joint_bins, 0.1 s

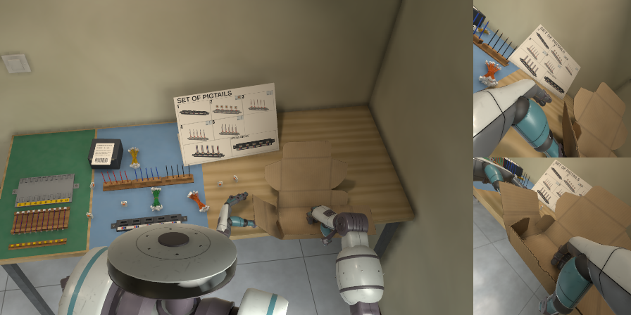R joints 35 38 -15 101 56 -68 -24, 684 -288 821, 3 1 -100, 75 66 3, 79, tips 21 8 153, 30 108 154, 6 106 154. L joints 35 30 -55 109 -43 -48 156, 674 -22 862, 65 -72 -25, -74 -67 -1, 119, tips 20 14 152, 30 -127 154, 6 -130 155. Torso joints 505. Base. Camera -302 -231 2403, 61 17 -78, 28 -96 1

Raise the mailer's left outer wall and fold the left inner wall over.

136 128 121 123 129 118 123 173 128 127 128 128 128 128 128 129 128 131 127 133 123 147 145 119 255 128 128 128 128 128 128 128 128 128 128 128 128 128
